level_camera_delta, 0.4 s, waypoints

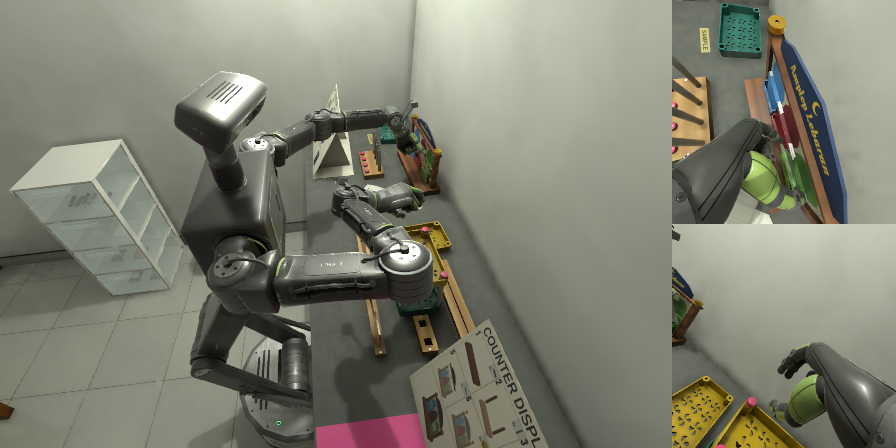R 155 645 716, 52 83 19, 78 -55 29, 39, tips 15 20 124, 23 74 125, 7 74 125, -10 40 66, -21 39 59. L 292 785 1211, 65 65 -39, 7 -56 -82, 54, tips 15 0 124, 15 -94 125, 6 -43 74, -10 -40 66, -21 -39 60. Base. Camera 925, -6 69 72, 100 8 0

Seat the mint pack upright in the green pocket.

R500500499500500500501t500500500r500500499l500500499 L500502498500500500479t500491501i500508501m500500495r500500495l501500496 B500500500
